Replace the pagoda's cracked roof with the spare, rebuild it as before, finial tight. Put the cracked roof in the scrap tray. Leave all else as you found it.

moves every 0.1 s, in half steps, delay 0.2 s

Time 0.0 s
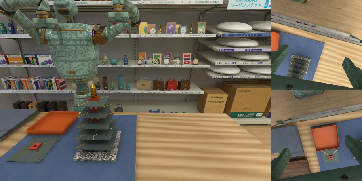C522 R377504447501600500600499502110e309451471 L477494459500600499600500502110e499463523

hold
B500501500
B501505499
B503511498
B504517498
R504500500 L504502500 B505522497
B506527496
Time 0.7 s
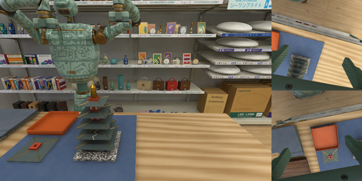C522 R378504447501600500600499501110e311451470 L478494458501600499600499502110e501463523

B507532495
B509537494
B510542494
B511546494
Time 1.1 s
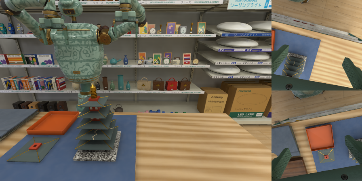C522 R389504444501600500600499500110e321451469 L489494455501600499600499501110e511463519

B511549493
B512553492
B513555492
B514557492
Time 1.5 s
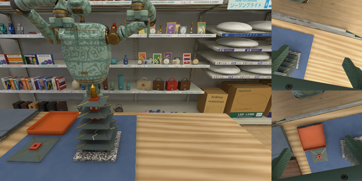C522 R408504439501600500600499498110e343451465 L508494447500600499600500499110e535463510

B514559491
B514561491
B514560491
B514560491
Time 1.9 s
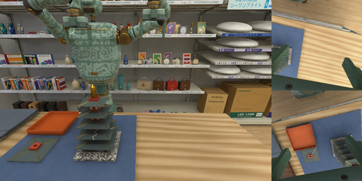C522 R426504434501600500600499496110e360451461 L527494440500600499600500497110e552463503

B514560491
B514559492
B513558492
B513555492
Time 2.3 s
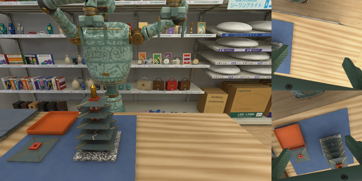C522 R451504426501600500600499493110e388451455 L552494429500600499600500494110e582463490

B512552492
B512550493
B511547493
B510543494
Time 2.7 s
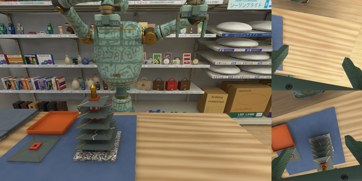C522 R471504419500600500600500491110e408451449 L572494420500600499600500491110e603463481

B509538494
B508533495
B506528496
B505523497
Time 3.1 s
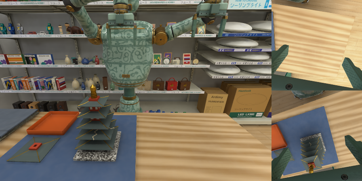C522 R487504413500600500599500489110e423451445 L587495412500600499599500490110e618463473

B504518497
B503512498
B501506499
hold
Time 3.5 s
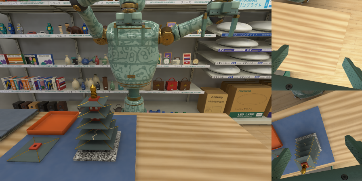C522 R494504411500600500599500488110e430451443 L595495409500600499599500489110e625463470

hold
hold
hold
hold
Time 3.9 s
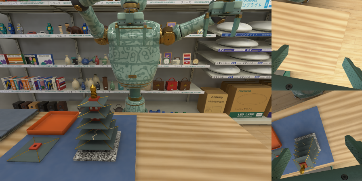C522 R495504410501600500599499488110e430451443 L595494409500600499599500489110e625463470

hold
hold
R499504502 L499504502
R500516500e499514497 L500516500e500514500
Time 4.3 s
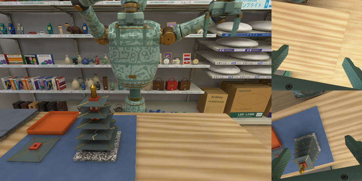C522 R495504410500600500599499488110e430451443 L595494408500600499599500489110e625463470

R501532498e500530496 L501532498e498528499
R499546497e499542493 L499544497e498540499
R498554499e496548490 L499552497e500544500
R500554500e494548489 L500554500e502544501
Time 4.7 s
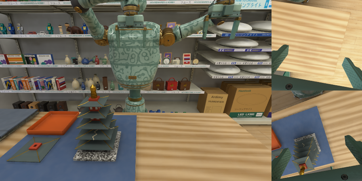C522 R495509410500600500599499488110e430457442 L595499408500600499599500489110e626468470

R499548502e496546490 L499550502e502540501
R499544502e496542490 L500548500502500501500e499538497
R499542502e498542490 L500548496503500499500e497538492
R500542500e498542490 L499550491503500499500e497544486
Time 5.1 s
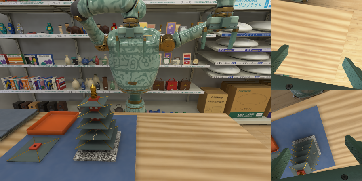C522 R495518410500600500599500488110e429464441 L595509408500600499599500489110e626475470

R500542500e496542490 L498554488504500500500e498546484
R499540502e496540490 L498554490504500500500e499544482
R499536502e496538490 L498548490504500500500e498540484
R498528504e497532492 L499538493e496538488
